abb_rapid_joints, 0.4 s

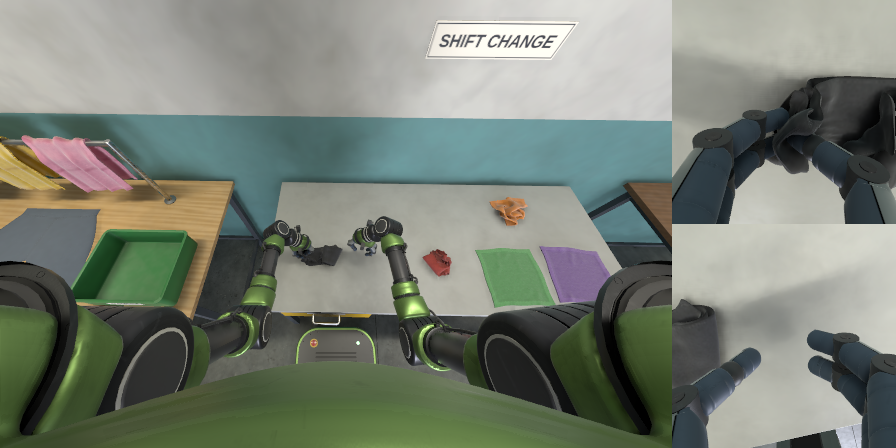R joints -6 1 87 38 -75 105, 484 -109 903, 0 0 -100, -25 -97 0, 37, tips 0 -27 145, 12 27 146, -12 27 146. L joints -1 6 71 41 -76 86, 490 147 843, 0 0 -100, 10 -100 0, 0, tips 0 9 144, 12 -5 147, -12 -4 147. Torso joints 807. Base. Head 0 60. Camera 100 0 1796, 50 0 -87, 0 -100 0
T_ROB_R: MoveAbsJ [-6.3,1.2,87.2,38.5,-75.3,105.2], vmax, fine, tool0;
T_ROB_R: g_MoveTo 36.9;
T_ROB_R: Set_thumb [0.0,-27.4,145.5];
T_ROB_R: Set_index [11.5,26.6,146.1];
T_ROB_R: Set_middle [-11.5,26.6,146.1];
T_ROB_L: MoveAbsJ [-0.6,5.8,71.5,41.0,-76.2,86.2], vmax, fine, tool0;
T_ROB_L: g_MoveTo 0.0;
T_ROB_L: Set_thumb [0.0,8.8,144.1];
T_ROB_L: Set_index [11.5,-4.6,147.0];
T_ROB_L: Set_middle [-11.5,-4.2,146.7];
Set_torso [806.8];
Set_base [0.0,0.0,0.0];
Set_head [0.0,60.0];

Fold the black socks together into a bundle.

T_ROB_R: MoveAbsJ [-6.3,1.2,87.1,38.5,-75.3,105.1], vmax, fine, tool0;
T_ROB_R: g_MoveTo 36.8;
T_ROB_R: Set_thumb [0.0,-27.7,145.4];
T_ROB_R: Set_index [11.5,27.0,146.3];
T_ROB_R: Set_middle [-11.5,26.5,146.2];
T_ROB_L: MoveAbsJ [-4.9,4.9,78.8,38.3,-77.3,95.3], vmax, fine, tool0;
T_ROB_L: Set_thumb [0.0,-22.5,123.8];
T_ROB_L: Set_index [11.5,23.0,130.2];
T_ROB_L: Set_middle [-11.5,21.4,131.0];
